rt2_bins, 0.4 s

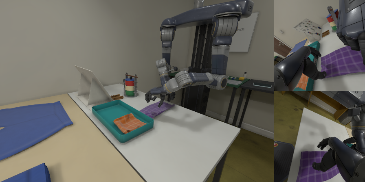R 259 18 86, -9 -6 -99, 33 94 -9, 58, tips 15 10 124, 24 83 126, 6 83 125, -10 41 66, -22 39 59. L 422 49 86, 7 -24 -97, -41 88 -25, 59, tips 15 -10 125, 24 -84 126, 6 -83 126, -10 -40 66, -22 -40 59. Base. Camera 901 588 399, -52 -79 -32, -84 55 0

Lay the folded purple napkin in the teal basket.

0 142 116 124 140 137 72 100 128 128 128 128 128 128 128 128 128 128 128 128 128 128 128 117 123 124 134 147 181 99 128 128 128 128 128 128 128 128 128 128 128 128 128 128 128 128 128 128
